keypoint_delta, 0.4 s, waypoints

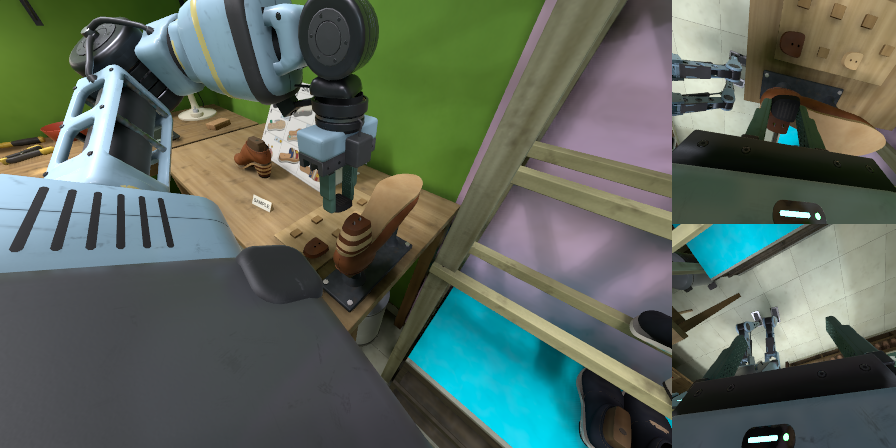R 368 115 -189, 0 100 0, 58 0 -82, 110. L 5 220 307, 0 100 0, 69 0 73, 35. Base. Head 55 42. Camera 425, 0 67 74, 100 0 0

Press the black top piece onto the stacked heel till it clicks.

R500500500 L520500482492500493506500508 B500500500 E499500
